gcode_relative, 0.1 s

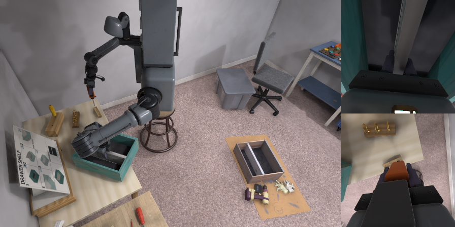R 538 -296 1092, 24 8 -97, 34 -94 0, 46. L 343 202 962, 1 0 -100, -32 -95 0, 24. Base. Camera -13 1000 2222, -5 -69 -72, -100 2 5

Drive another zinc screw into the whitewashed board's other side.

T1 G91 G1 X0.0 Y0.0 Z0.0 A0.0 B0.0 C0.0 S36.4
T2 G91 G1 X-0.2 Y0.4 Z-0.1 A0.1 B-0.1 C-6.4 S0.0
